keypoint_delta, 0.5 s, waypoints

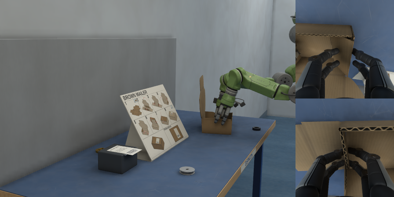R 413 492 2095, -19 98 5, -22 0 -97, 0, tips 18 0 142, 18 14 142, -18 8 145, -18 -6 143. L 383 436 1889, -31 94 10, -23 3 -97, 28, tips 19 23 147, 18 -22 147, -18 -21 146, -18 30 149. Base. Camera 1350, 0 17 99, 100 0 0

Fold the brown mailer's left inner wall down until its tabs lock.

R501508499500499501500499501t500511494i500490497m500490496r500510495 L500501501504500514498501485t500496499i500502500m500499500r500492498 B500500500
